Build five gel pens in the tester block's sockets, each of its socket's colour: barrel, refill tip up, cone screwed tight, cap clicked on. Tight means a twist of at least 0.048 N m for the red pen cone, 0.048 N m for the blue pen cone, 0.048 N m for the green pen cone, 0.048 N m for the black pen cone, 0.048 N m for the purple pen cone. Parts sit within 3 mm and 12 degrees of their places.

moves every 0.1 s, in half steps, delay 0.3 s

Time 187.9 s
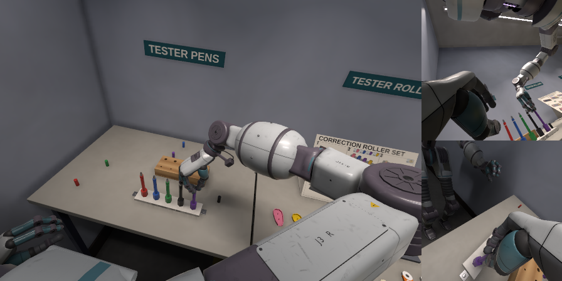C537 R500653378511599498401511507001t522546652i534566654m509571654e589567297 L396660331573526563480597483030t522467654i530417655m506416654e333647188

R500500498502566500500
R500500498502562500500e510508473
R500500498502562500500e511528476
R500500500502564500500
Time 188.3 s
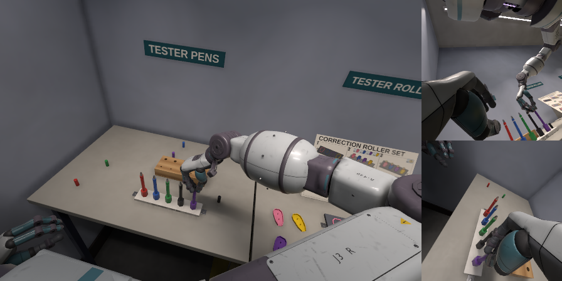C537 R500653378509599493419511557001t522547652i534566654m509571654e591563290 L396660331573526563480597483030t522467654i530417655m506416654e333647188

R500500500502566500500
R498500500502568498500
R498500500500570498500
R498500500500578498500
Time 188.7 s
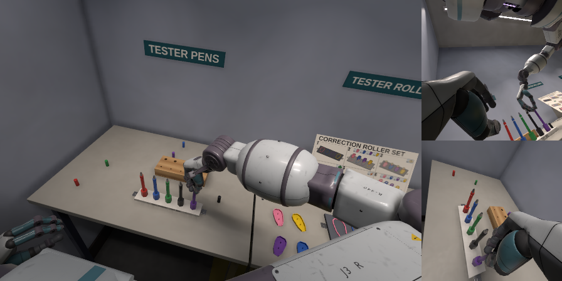C537 R500653378504599490454511588001t522547652i534566654m509571654e592567287 L396660331573526563480597483030t522467654i530417655m506416654e333647188

R498500502500586498500e482502556
R498500502500592498500
R496500501500596498500e461500588
R496500501501596496500m499490496
